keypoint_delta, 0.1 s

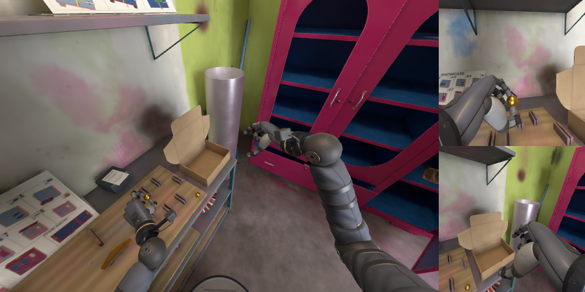R 100 336 381, -58 77 25, -3 -33 94, 52, tips 15 0 124, 15 90 125, 7 43 74, -10 40 66, -22 39 60. L -290 547 292, -15 58 80, 77 58 -27, 10, tips 17 -29 106, 18 -64 108, 7 -45 63, -10 -43 56, -22 -41 51. Base. Camera 1570, 0 68 73, 100 0 0

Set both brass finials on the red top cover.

R493539497498495514493501482t500512487i501488483m500500499r500500500l500500500 L500500500492494503508506497t501494498i501509496m500500500r500501500l500500500
